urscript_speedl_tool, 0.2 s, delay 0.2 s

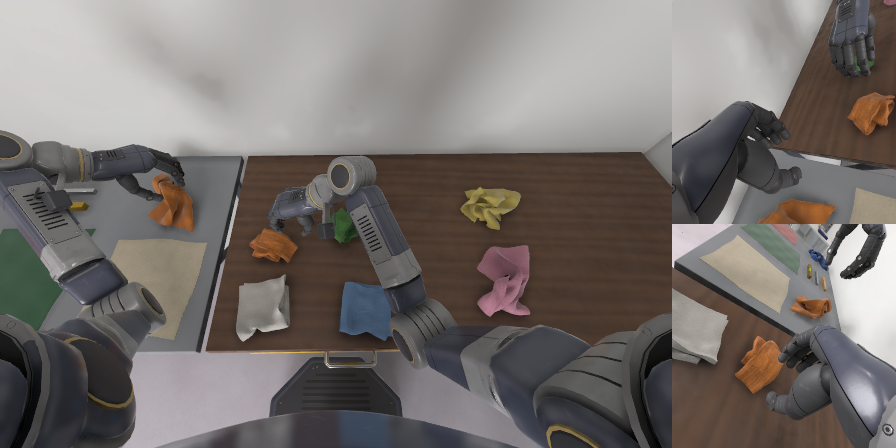R -104 560 340, -9 100 2, -99 -9 14, 42, tips 15 18 124, 21 75 125, 4 76 125, -13 76 122, -27 78 109. L -370 469 392, 19 97 15, -75 25 -61, 40, tips 15 -19 125, 21 -74 126, 4 -75 125, -12 -75 122, -28 -77 109. Base. Head 0 57. Camera 1471, 0 84 54, 100 0 0

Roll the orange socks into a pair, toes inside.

speedl(in_tool([0.038, 0.055, 0.064, -0.12, -0.04, 0.40]), a=5) # right
rq_move(142) # right
set_thumb([0.000, 0.000, 0.000]) # right
set_index([0.000, 0.000, 0.000]) # right
set_middle([0.000, 0.000, 0.000]) # right
set_ring([0.000, 0.000, 0.000]) # right
set_little([0.000, 0.000, 0.000]) # right
speedl(in_tool([0.000, 0.000, 0.000, 0.00, 0.00, 0.00]), a=5) # left
rq_move(151) # left
set_thumb([0.000, 0.000, 0.000]) # left
set_index([0.000, 0.000, 0.000]) # left
set_middle([0.000, 0.000, 0.000]) # left
set_ring([0.000, 0.000, 0.000]) # left
set_little([0.000, 0.000, 0.000]) # left
set_base([0.000, 0.000, 0.00])
set_head([0.00, 0.00])
